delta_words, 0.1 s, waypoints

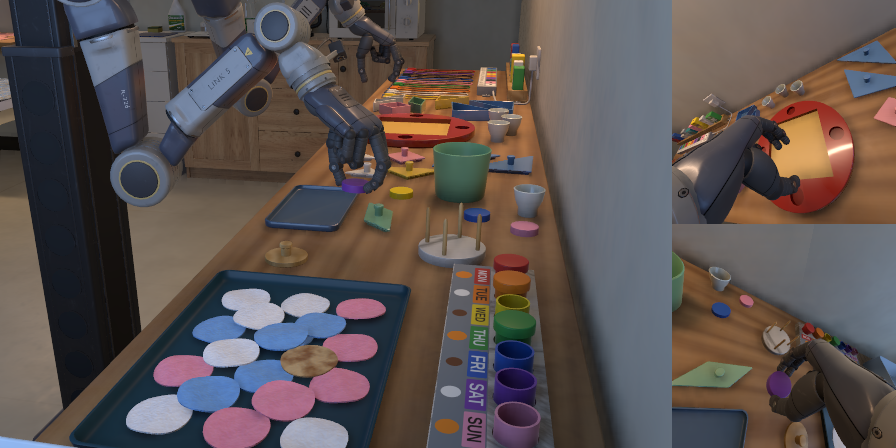R 28 291 974, 0 100 0, 84 0 -54, 35, tips 15 21 124, 23 71 126, 6 72 125, -10 42 56, -22 41 52. L 96 241 1637, 0 100 0, -99 0 -13, 49, tips 15 -15 124, 24 -79 125, 6 -79 125, -10 -40 66, -21 -39 60. Base. Camera 384, 0 35 94, 100 1 0

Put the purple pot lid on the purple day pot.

R right 0 tipaway 0 close 15t501513497i499493499m500494498r500500500l501500500 L right 0 tipaway 0 close 1t500500500i500500500m500500500r500500499l499500499 B500375500
